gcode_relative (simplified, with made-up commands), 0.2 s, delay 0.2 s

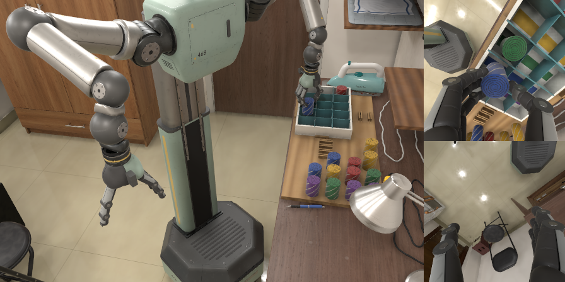R 419 -524 1187, 0 0 -100, 0 100 0, 126, tips 0 -75 145, 23 74 147, 0 74 147, -23 74 147. L 156 507 895, 0 1 -100, 41 91 1, 44, tips 0 33 145, 23 -20 146, 0 -29 146, -23 -19 147. Base. Camera 1081 -757 1880, -63 47 -61, 64 76 -7

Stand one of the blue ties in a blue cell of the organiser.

T1 G91 G1 X0.4 Y0.2 Z-0.1
T2 G91 G1 X0.0 Y0.5 Z-12.5 A0.0 B0.0 C0.0 S29.8
